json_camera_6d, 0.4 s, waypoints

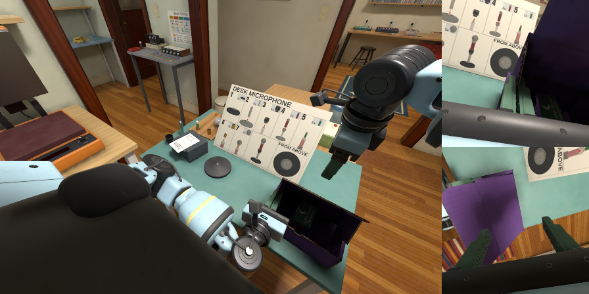R 268 30 412, 9 64 76, 59 -66 47, 85. L 171 147 526, 57 -49 66, 82 34 -46, 2. Base. Head 37 42. Camera 1379, 0 -74 -67
{"right": {"position": [0.268, 0.030, 0.412], "rotation": [-0.804, -0.404, 0.436, 0.587, -0.656, 0.474], "gripper": 0.085}, "left": {"position": [0.171, 0.147, 0.526], "rotation": [0.004, -0.804, -0.595, 0.821, 0.343, -0.457], "gripper": 0.002}, "base": [0.000, 0.000, 0.000], "head": [0.651, 0.736]}

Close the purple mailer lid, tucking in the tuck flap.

{"right": {"position": [0.265, 0.052, 0.417], "rotation": [-0.802, -0.407, 0.437, 0.589, -0.658, 0.469], "gripper": 0.085}, "left": {"position": [0.170, 0.148, 0.528], "rotation": [0.012, -0.810, -0.587, 0.822, 0.342, -0.455], "gripper": 0.000}, "base": [0.000, 0.000, 0.000], "head": [0.651, 0.736]}
